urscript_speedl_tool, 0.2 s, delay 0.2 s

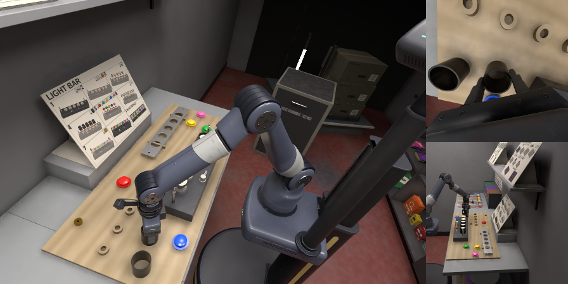R -78 738 408, 0 100 1, -32 -1 95, 55. Base. Camera 795, 11 63 77, 99 -17 0

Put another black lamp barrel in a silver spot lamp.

speedl(in_tool([0.002, 0.003, -0.067, 0.00, 0.00, 0.00]), a=5)
rq_move(160)
set_base([0.000, 0.000, 0.00])
